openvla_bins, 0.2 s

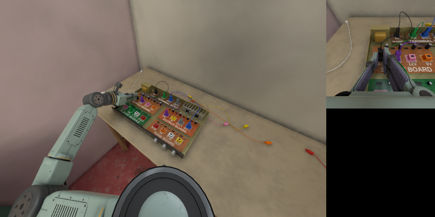R -183 -80 731, 49 -18 85, 81 45 -37, 12. Base. Camera 548, 0 -67 -75

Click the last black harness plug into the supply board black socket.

129 130 131 125 128 128 0 128 128 128
